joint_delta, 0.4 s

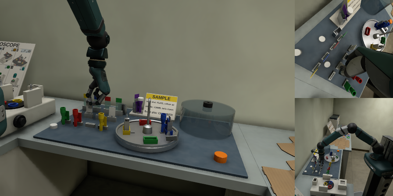R joints 18 53 80 52 96, 615 -147 75, 18 57 -80, -39 -71 -59, 0, tips 17 46 117, 20 42 64, 4 47 117. Torso joints 728. Base. Camera -186 -270 313, 96 -12 -26, -10 -99 7

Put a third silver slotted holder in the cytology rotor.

R499509499491500500t499501499i500500500m500499500 B500500500
